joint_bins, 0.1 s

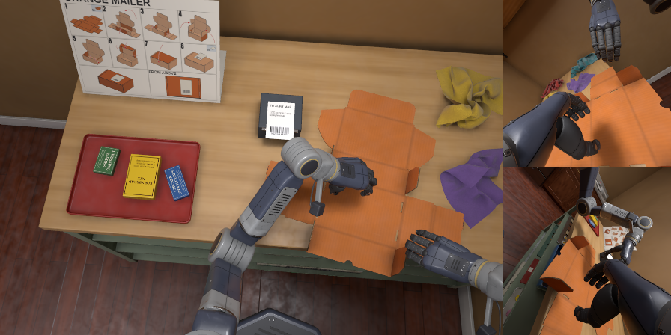R joints 53 58 -52 104 88 -91 -60, 466 -163 994, 36 9 -93, -4 100 9, 51, tips 15 14 124, 21 80 125, 4 80 125, -12 80 122, -28 83 109. L joints 11 55 -23 80 58 -95 -36, 555 43 979, 6 -14 -99, -36 92 -15, 52, tips 15 -13 124, 21 -80 125, 4 -80 125, -12 -81 122, -27 -83 109. Torso joints 530. Base. Camera 191 168 1941, 32 12 -94, 37 -93 1

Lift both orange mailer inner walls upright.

124 130 133 108 138 125 121 137 128 128 128 128 128 128 128 128 128 128 128 128 128 128 128 138 122 136 130 139 124 115 139 128 128 128 128 128 128 128 128 128 128 128 128 128 128 128 128 128 128 128
